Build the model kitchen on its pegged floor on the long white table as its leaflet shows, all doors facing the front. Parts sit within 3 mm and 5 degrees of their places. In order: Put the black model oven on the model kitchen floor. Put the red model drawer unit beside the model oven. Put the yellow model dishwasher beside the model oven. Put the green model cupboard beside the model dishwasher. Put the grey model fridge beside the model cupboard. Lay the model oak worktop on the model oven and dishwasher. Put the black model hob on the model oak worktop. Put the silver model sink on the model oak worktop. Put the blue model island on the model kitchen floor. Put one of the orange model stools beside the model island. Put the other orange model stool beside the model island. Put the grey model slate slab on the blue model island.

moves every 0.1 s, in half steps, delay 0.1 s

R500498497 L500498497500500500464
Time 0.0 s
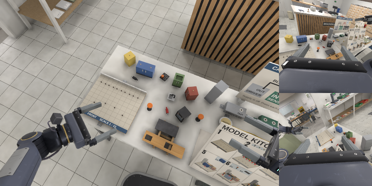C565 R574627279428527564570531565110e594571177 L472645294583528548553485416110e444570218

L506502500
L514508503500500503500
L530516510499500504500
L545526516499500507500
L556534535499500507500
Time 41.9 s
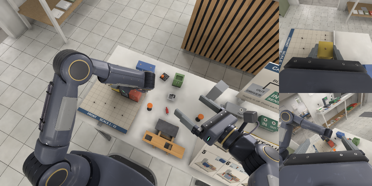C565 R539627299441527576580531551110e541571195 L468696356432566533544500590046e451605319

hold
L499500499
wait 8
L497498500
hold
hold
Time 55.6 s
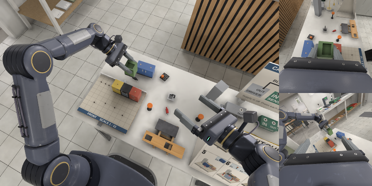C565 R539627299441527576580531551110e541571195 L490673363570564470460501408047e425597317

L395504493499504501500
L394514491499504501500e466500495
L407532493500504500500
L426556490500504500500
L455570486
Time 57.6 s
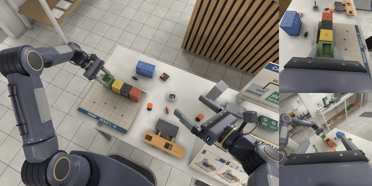C565 R539627299441527576580531551110e541571195 L462699358569565467457500410047e412605322

L510498493
L508500494
L507502496
hold
L501502496
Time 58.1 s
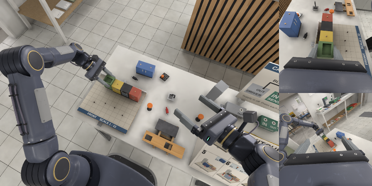C565 R539627299441527576580531551110e541571195 L464699357569565467457500410047e413605323

L500504497
L499506499
L499506499
L499508499
L500506497
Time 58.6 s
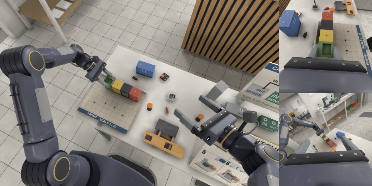C565 R539627299441527576580531551110e541571195 L464701357569565467457500410047e413606323

L500504497
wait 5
L499498499
hold
hold
hold
L500498497500500500524
hold
hold
hold
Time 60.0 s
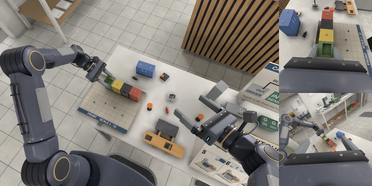C565 R539627299441527576580531551110e541571195 L464702357569565467457500410047e413607324

hold
hold
R501500496
R508502491500502497500 L497490500
R518504484499506496500 L493478502
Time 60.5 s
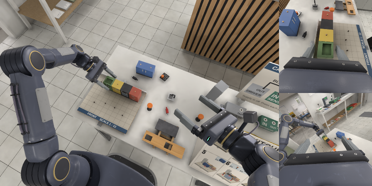C565 R539627299441527576580531551110e541571195 L464701357569565467457500410071e413607323

R538508470498512493500 L489454503
R557514458497516489500 L486432506
R580518452496520484500 L500412506501496499500
R596520454494522483500 L521406504501490499500
R601522453493522485500 L557426496500484500500
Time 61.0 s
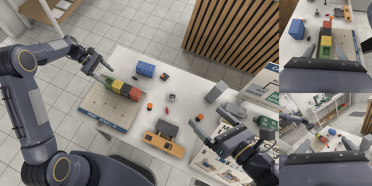C565 R554631290455535582589524539110e536570191 L463685359570565469459501409071e412599318

R601526451493524485500 L589452489499478499500
R598534442491526483500 L607474484499474499500
R587538434488528483500 L612486483500474500500
R568546424487530482500 L612492483501474499500
R550552420486530483500 L609494483501474499500
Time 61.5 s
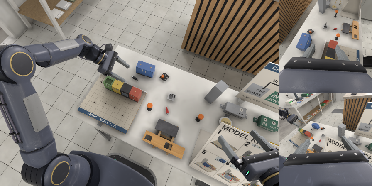C565 R579639275481547586598512515110e534570191 L488676356575564484479500402071e418590310

R539552426489526486500 L607496484500474497500
R535550439489522489500 L610496484500474497500
R532546456490518493500 L610496484500474500500
R528536469491514494500 L607496484500474500500
R520524480496508496500 L606494486501474499500
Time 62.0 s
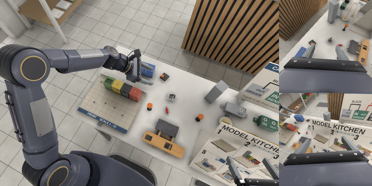C565 R589653259504556583600502494110e530569190 L517675352577564502502500400071e429587308

R513514487497506497500 L610494484501474499500
R504506493 L607494484501474499500
L609496483501472499500
L607496484501472499500
L606496486501474499500
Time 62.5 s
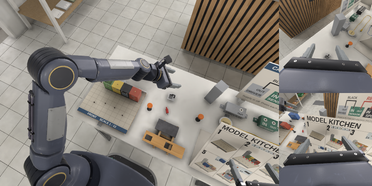C565 R592656256508558581599500490110e532569191 L547674348575563521527500404071e447588305

L606496486501474499500
L606496486501474499500
L606494486503474500500
L603492486503474500500
L596490485501476499500
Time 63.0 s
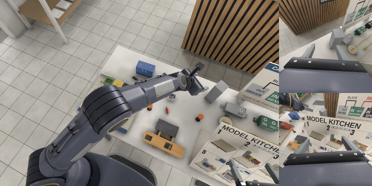C565 R592656256508558581599500490110e532569191 L575674344568563538548500413071e481594283

L585492488501480499500
L565494491503484500500
L551496491503488500500
L532496493501492499500
L520498494501494499500
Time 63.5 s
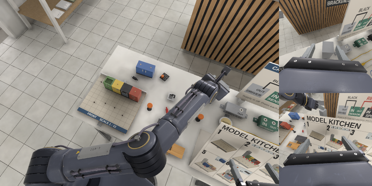C565 R592656256508558581599500490110e532569191 L594673342562562548561500421071e503617260

L508498497
hold
hold
hold
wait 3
R496496499 L494498500
